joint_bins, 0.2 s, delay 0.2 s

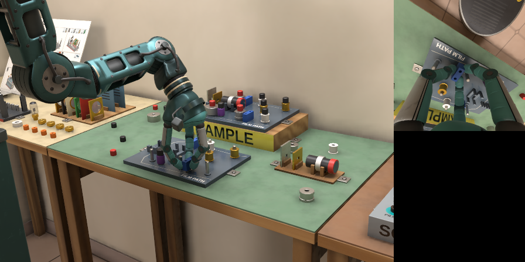R joints 19 2 93 -39 -89 -100, 359 -163 35, 0 2 -100, 18 98 2, 17, tips 0 -16 154, 15 9 153, -15 9 153. Torso joints 785. Base. Camera -523 -674 480, 82 45 -35, 46 -89 -6

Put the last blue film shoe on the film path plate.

128 128 125 128 130 129 4 128 128 128 128 128 128 128 128 128 128 128 128 128
